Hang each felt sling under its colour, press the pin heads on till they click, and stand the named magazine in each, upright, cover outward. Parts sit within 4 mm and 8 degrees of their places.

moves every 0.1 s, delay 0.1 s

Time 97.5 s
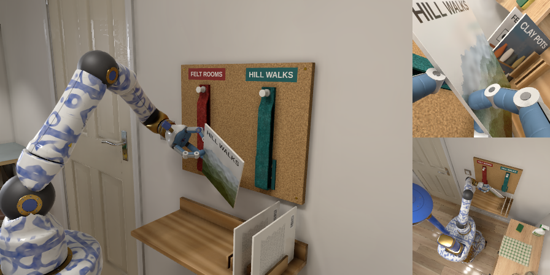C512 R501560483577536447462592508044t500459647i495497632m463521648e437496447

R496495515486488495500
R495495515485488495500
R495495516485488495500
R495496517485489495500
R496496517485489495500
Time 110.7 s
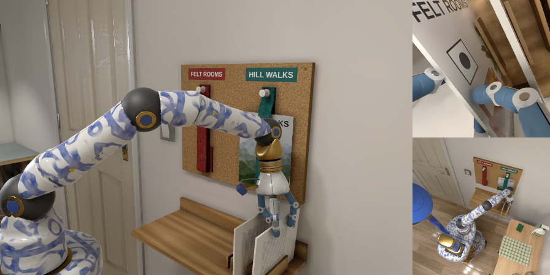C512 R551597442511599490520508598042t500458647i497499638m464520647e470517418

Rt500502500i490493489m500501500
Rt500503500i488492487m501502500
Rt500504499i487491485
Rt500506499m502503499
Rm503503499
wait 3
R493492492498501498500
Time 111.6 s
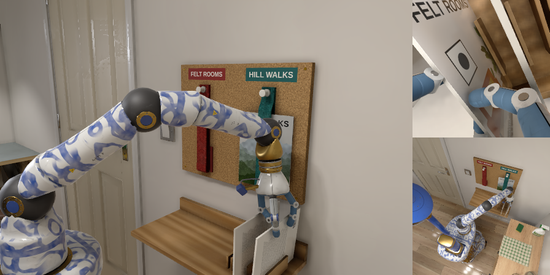C512 R551598442511599490519508598044t500458647i495497635m463520646e471517417

R486483485497501496500
R483472482497501496500
R485464484497501498500e478477491
R488455489496499499500t500501500m502500501
R489449494493497499500t500502500m504501501
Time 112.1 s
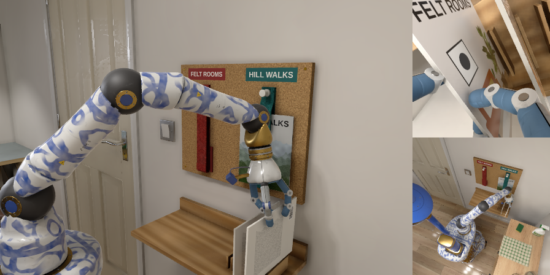C512 R544582434516598485519512597045t500458647i494497634m461520646e460505414

R488449503489495498500m508502501
R487453509485493497500m511504500
R484457513483491496500t500505499m514506499
R482460515483491496500t500506499m515507497
R481462517484491497500
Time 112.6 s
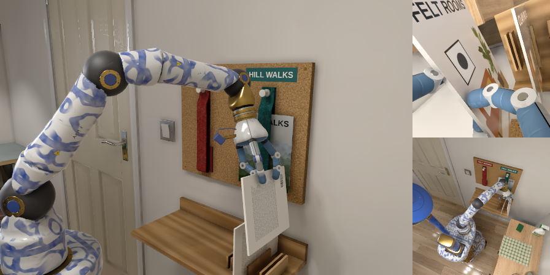C512 R536558437525590464508535593044t500457647i495496634m464520648e449497422

R480463520484490497500
R477467524483490498500t500502500m500500499
R474471528484490499500t500502499
R472478533485489500500t500503499m501500498
R470483536485488501500t500505499m505503498
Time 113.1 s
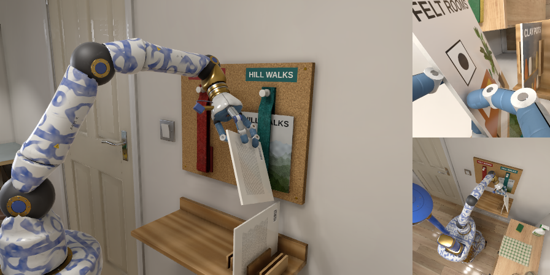C512 R524542450537576446492560580047t500457647i494496633m460518646e439492430

R469490539485487503500t500506499m509506498e495501515
R469494541485488504500t500507499m512508499
R469499541486488504500
R467503543486488504500
R466505544486487504500
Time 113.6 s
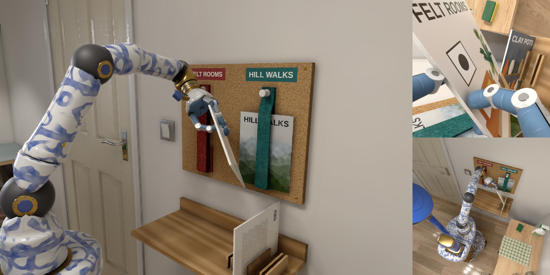C512 R507539471547562438472578557045t500459647i494497633m462521646e437494440

R466507544486487503500
R466508544487487502500e493509530
R466509544486487502500e486509534
R466510544486487501500e480510537
R467511544486487500500e476512537
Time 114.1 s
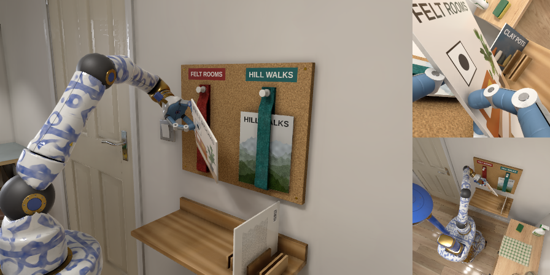C512 R489543494561548437459587527045t500459647i494497633m462521646e431499456

R468511542486487499500e473514536
R469511542486487498500e471516535
R469511541486487497500e469518534
R470511540486487496500e466519532
R471510539486487496500e464521530
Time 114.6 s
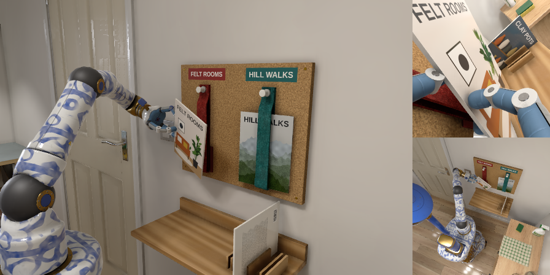C512 R475548514575532442459591497045t500459647i494497633m462521646e419505471

R471510539486488496500e462524528
R470511538486488495500e462527525
R471511537486488494500e461529522
R474510534487489494500e465529519
R479508531488490494500e473527516
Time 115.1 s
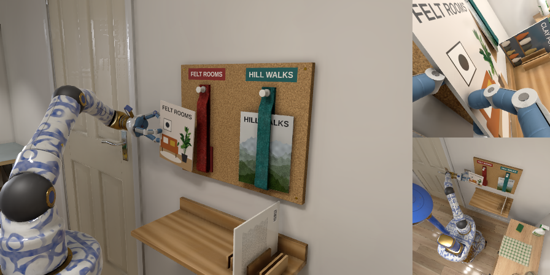C512 R458553537589509455473589463045t500459647i494497633m462521646e396522487

R489506524491493495500
R498504516495496497500
R502502508498498499500
R501500502499499499500
hold
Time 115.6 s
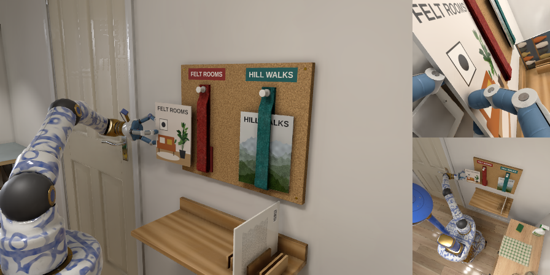C512 R456555545592501461479586454045t500459647i494497633m462521646e393529491

hold
hold
hold
R509500501498501499500
R517501502496503499500
R520501499497504499500
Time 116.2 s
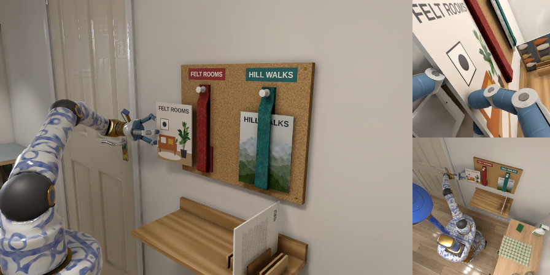C512 R459555545591499460479585452045t500459647i494497633m462521646e394532493

R518500494498503499500
R517499489
R517500487
R517500487
R516499487
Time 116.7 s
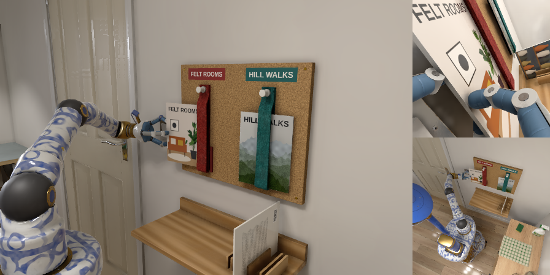C512 R469556540590498457479584451045t500459647i494497633m462521646e398529491

R516499487500501500500
R517499487
R517499487
R516499487
R516499487
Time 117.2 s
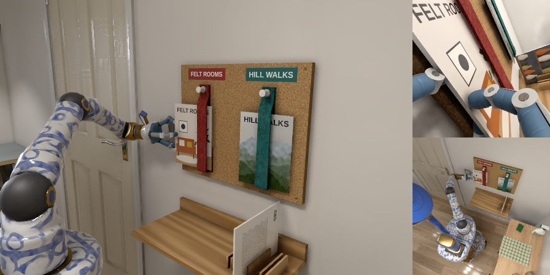C512 R477555533590498456478584451045t500459647i494497633m462521646e401523489

R516500487500499500500
R515500488
R513500489
R508499494
hold
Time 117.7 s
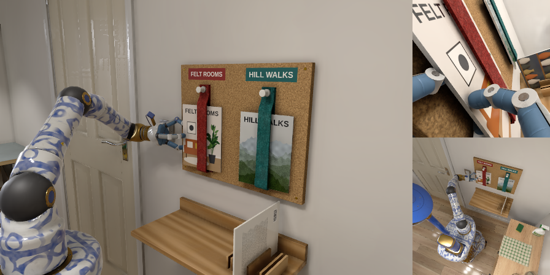C512 R484556528590498457479584451045t500459647i494497633m462521646e403519486

hold
hold
R502501497
R503502496
R503503497
R502503498
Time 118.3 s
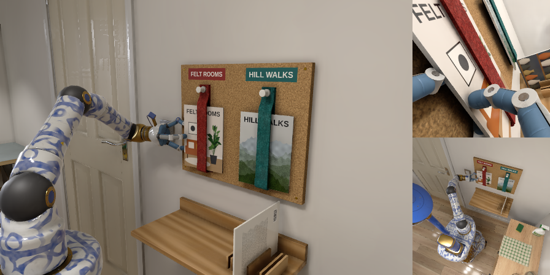C512 R485556527590498457479585451045t500459647i494497633m462521646e404519486

R501502499
hold
hold
Rt500499500i494495494m501500500
Rt500501500i499500500m500500501
Rt500499500i501501500m499501500
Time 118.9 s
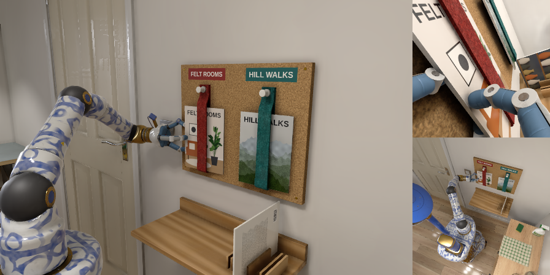C512 R486557526590498457479584451046t500458647i494497633m461520646e404519486

Rt500499500
Rt500497500i502501500m499502500
Rt500497500i502501501m498503500
Rt500493500i518510508m494505500
Rt500495500i526514511
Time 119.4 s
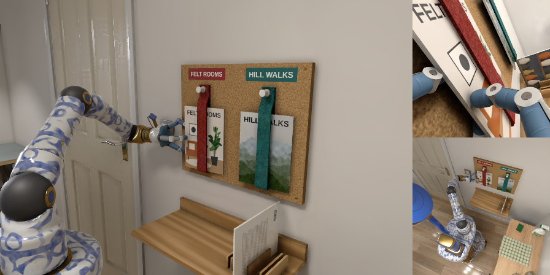C512 R486557526590498457479584451047t500455647i497499634m459522646e404519486

Rt500499500i530517510m497503500
Ri526515506m498502500
Ri518510503
R500500500
R497500502t500504500i505503500m504497500
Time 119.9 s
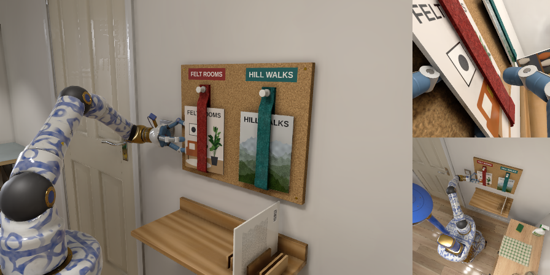C512 R486557526590498457479584451076t500453647i534520646m455526646e404519486

R493500505
R489500508m504497500
R488499509m504497500
R489499509t500506499i494496499m506496499
R490500508t500501500i501500500m503499500
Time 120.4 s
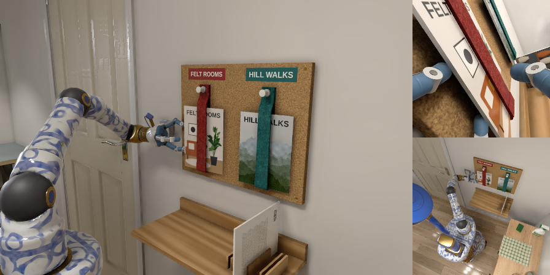C512 R481557530590498457479584451072t500457647i537522646m460522646e402521487

R492501506t500499500
R496500503i503502501
hold
hold
hold
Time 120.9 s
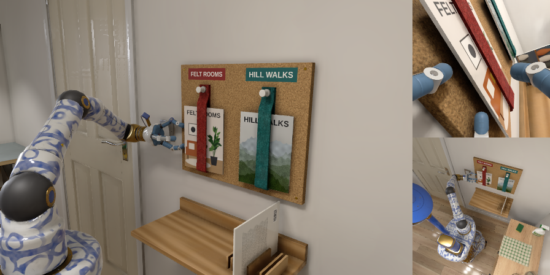C512 R478557532590498457479584451071t500457646i538522647m463522646e401523488

hold
hold
R491500493
R482500486
R477499479
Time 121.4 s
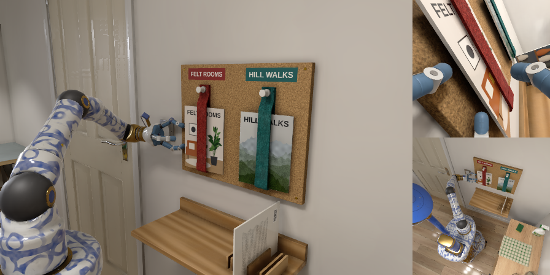C512 R476557530590498457479584451071t500457646i538522647m463522646e399520486

R476499474
R475500469
R474500467
R479500472
R485500480
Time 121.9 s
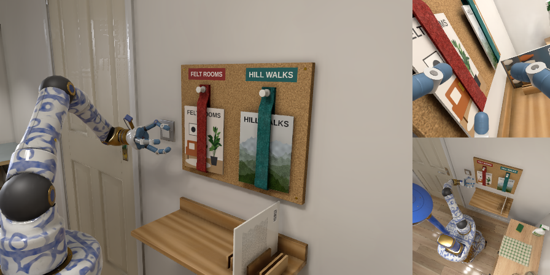C512 R463557515591497458480584450071t500457646i538522647m463522646e393509477

R492500489
hold
hold
hold
hold
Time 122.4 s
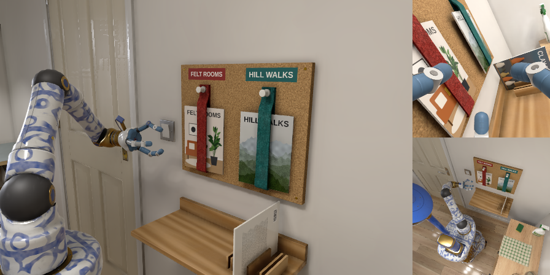C512 R460557511590498457479584451071t500457646i538522647m463522646e392507475

hold
hold
hold
hold
hold
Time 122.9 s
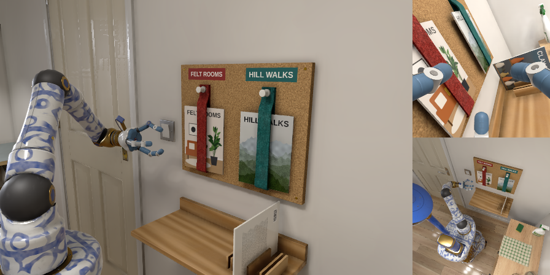C512 R460557511590498457479584451071t500457646i538522647m463522646e392507475

hold
hold
